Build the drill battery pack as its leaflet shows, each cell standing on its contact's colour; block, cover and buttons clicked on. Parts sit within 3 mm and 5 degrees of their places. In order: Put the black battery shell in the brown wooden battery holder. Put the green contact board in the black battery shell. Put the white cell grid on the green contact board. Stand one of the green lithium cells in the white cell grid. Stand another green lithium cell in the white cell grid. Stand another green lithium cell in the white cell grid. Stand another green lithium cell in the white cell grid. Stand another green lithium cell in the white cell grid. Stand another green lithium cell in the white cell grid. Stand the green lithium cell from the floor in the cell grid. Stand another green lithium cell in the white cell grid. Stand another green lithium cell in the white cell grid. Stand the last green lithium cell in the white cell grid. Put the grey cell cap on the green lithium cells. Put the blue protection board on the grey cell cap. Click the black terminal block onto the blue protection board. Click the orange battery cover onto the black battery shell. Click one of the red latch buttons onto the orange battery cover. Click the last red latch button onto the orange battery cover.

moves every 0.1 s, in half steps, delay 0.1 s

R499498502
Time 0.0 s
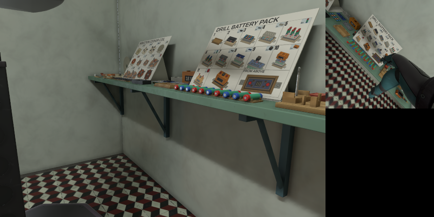C511 R517447390500600500568500573096t515488623i521606624m504606625r487607622l472604602e439343401

B503500494
B510498480
R499500502 B520496462
B528495448
B532495440
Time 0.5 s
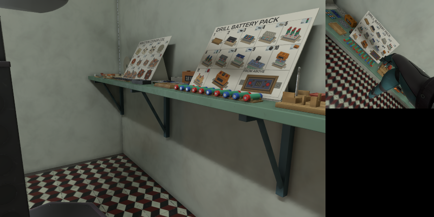C511 R518446382500600500574500568096t515488623i521606624m504606625r487607622l472604602e441343401

B530495441
B525495450
B518496466
B508498484
hold
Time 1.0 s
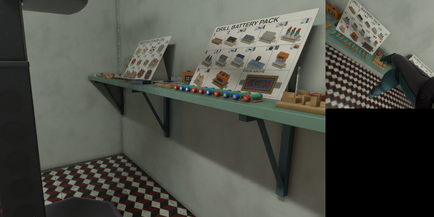C511 R520447368500600500584500554096t515488623i521606624m504606625r487607622l472604602e446343398

hold
hold
hold
hold
hold
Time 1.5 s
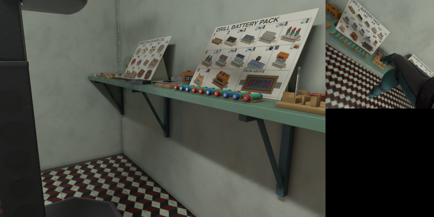C511 R519447367500600500584500554096t515488623i521606624m504606625r487607622l472604602e446343398

hold
hold
R499508502e500510500
R499522502e500524500
R499542502e501542498
R499556502e502552497
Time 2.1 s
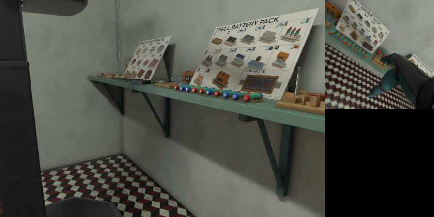C511 R519449367500600500584500554096t515488623i521606624m504606625r487607622l472604602e446345398

R499562502e504556495
R499556502e502554497
R498550503e500550500
R498544503e499548502
R499534502e496544505
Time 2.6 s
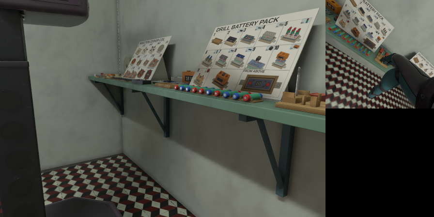C511 R519462367500600500584500554096t515488623i521606624m504606625r487607622l472604602e447356398

R497520500e496530505
R497506500
hold
R499500502
hold
hold
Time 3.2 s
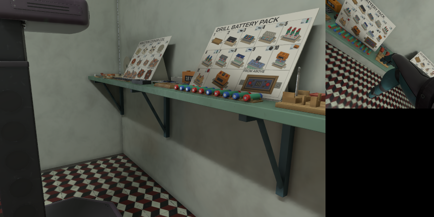C511 R519465367500600500584500554096t515488623i521606624m504606625r487607622l472604602e446362398

hold
Rm500498500
Ri498500500m500481499r500489501l500498501
Ri496500500m500456485r500458494l502476507
Ri495500500m502445462r502437467l506446496
Rm502459456r503450448l507439468
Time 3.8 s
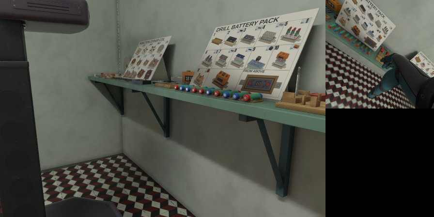C511 R519465367500600500584500554086t515488623i518605624m504572617r487577620l473589608e446362398

Ri498500500m502483469r502477457l505462455
Rl501489465
Rm500499494l500500486
Rt500501500i500499500m500500496r500501495l500501494
R494504521500500507500t500512501i500489501m500500497
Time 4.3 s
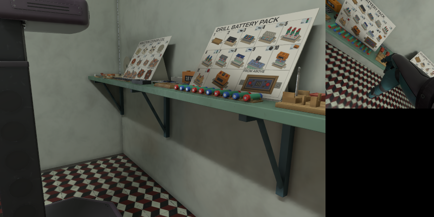C511 R519465367500600500584500554072t515488623i515605624m506544577r490539570l478538563e446362398

R489512552497500520500t500514501i500488501
R484520588496500535500t500515501i500485501
R478524611496500545500t500503501i500496501
R474528623494500551500t500515500i500484500m500500498r500500498l501500498
R475530626493500550500t500504500i500496500m500500499r500500499l501500500
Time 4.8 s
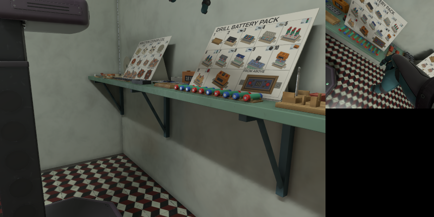C511 R516469382479598499583518553049t515503625i515590626m506544575r490540566l478539560e451359406

R472532629488502546500t501516499i501485499m500500499r500500499l500500499
R472532629485502544500t500498500i500504500m500500501r500500501l500500501
R468532631479502537500
R468534631476502532500t499493500
R468534631472502527500
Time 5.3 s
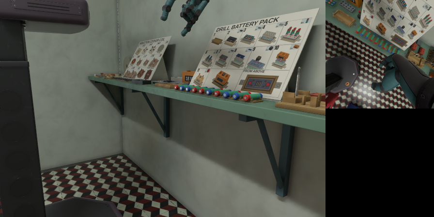C511 R509476410449585490572549549039t515510625i516584626m506544574r490540566l479539560e461356425

R468532631469502521500
R466532630468500516500
R465530632467500510500
R464532631468498503500
R464532631468498496500
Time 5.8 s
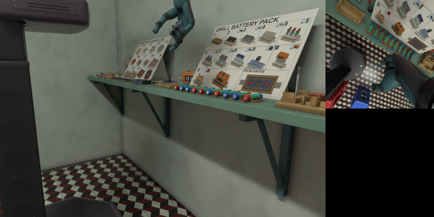C511 R502483437438573472564568534041t515508625i515585626m506544574r490540566l479539560e466355448

R462532629470498490500
R461530631471498485500
R461530631475496481500
R461530631478494476500
R462530629485492474500
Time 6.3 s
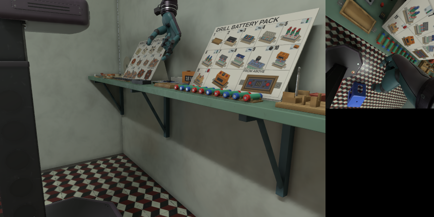C511 R494490465445570455570569520041t515508625i515585626m506544574r490540566l479539560e461357477

R460528628489492472500
R459528627495492471500
R459528627499490469500e397534610
R460528625505488466500e389538599
R460528625511488466500e384540587
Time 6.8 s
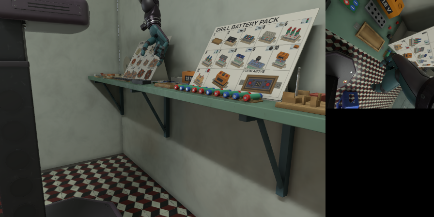C511 R487496493464577447582553521041t515508625i515585626m506544574r490540566l479539560e444363502

R460528623517486468500e386542571
R460528623522486471500
R461528621528486476500
R462528619531484479500
R462528619535484484500
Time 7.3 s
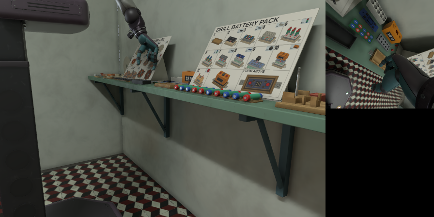C511 R480503521487589457589530535041t515508625i515585626m506544574r490540566l479539560e420372518

R462528619540482487500
R463528618543482493500
R465528616546480495500
R468526609544482495500
R471524594540484497500
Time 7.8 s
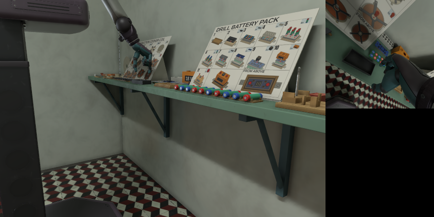C511 R472510548498599484584510553041t515508625i515585626m506544574r490540566l479539560e409379524

R479516567528488499500
R489508534
hold
R500500500503500500500
hold
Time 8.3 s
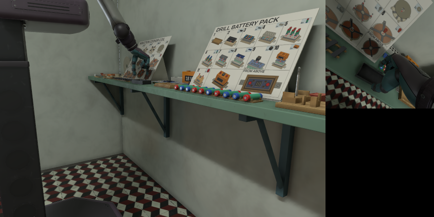C511 R469513560500600499581501559041t515508625i515585626m506544574r490540566l479539560e408384526

hold
R498518496
R499536494
R499550494
R501550496
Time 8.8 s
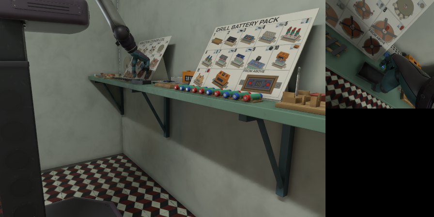C511 R469517559500600500581500559041t515508625i515585626m506544574r490540566l479539560e408387528

R500534497
R500518497
R500504497
Rt500505500i499495500
Rt500501500i499500500
